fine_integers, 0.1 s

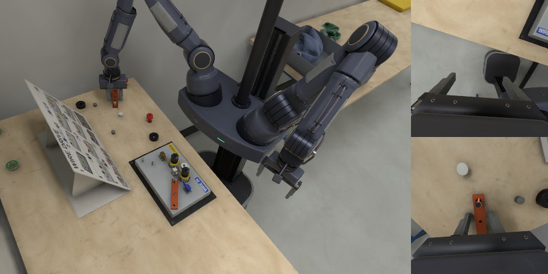R 303 -456 864, 1 0 -100, 80 -61 0, 42. L 241 329 995, 0 0 -100, 0 -100 0, 110. Base. Camera 834 376 1791, -55 -33 -77, -65 75 15
30264,-45562,86449,28144,13950,114,4176,24057,32926,99465,-31404,0,31,11000,0,0,0

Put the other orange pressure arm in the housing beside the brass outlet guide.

30345,-45579,86463,28134,13951,123,176,24043,32924,99470,-31414,0,26,11000,-1,4,-3
